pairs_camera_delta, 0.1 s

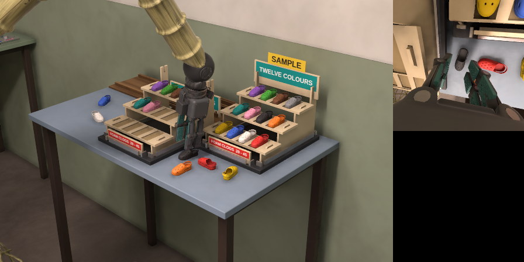R -24 22 1661, -13 85 51, 54 49 -68, 39. Base. Camera 793, -2 -90 -43

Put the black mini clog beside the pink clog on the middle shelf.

position x=+0 y=+2 z=+0 | base forward=+0 left=+0 turn_left=+0.0
